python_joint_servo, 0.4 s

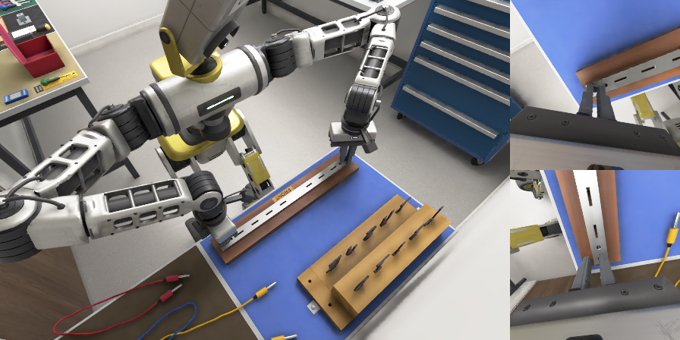R joints 114 46 -117 133 -84 73 -12, 312 -154 780, 1 0 -100, 100 7 1, 16. L joints 111 74 -114 135 91 -83 -154, 309 266 777, 1 0 -100, -56 -83 -1, 9. Torso joints 238. Base. Camera 631 -213 1439, -53 29 -79, 56 82 -7
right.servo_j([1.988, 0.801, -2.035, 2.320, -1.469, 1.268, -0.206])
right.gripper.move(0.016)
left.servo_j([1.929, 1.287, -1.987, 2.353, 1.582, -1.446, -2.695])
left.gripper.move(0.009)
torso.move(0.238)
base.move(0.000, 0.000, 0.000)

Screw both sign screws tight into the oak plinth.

right.servo_j([1.976, 0.798, -2.044, 2.312, -1.478, 1.261, -0.208])
right.gripper.move(0.000)
left.servo_j([1.922, 1.285, -1.993, 2.351, 1.578, -1.441, -2.696])
left.gripper.move(0.000)
torso.move(0.237)
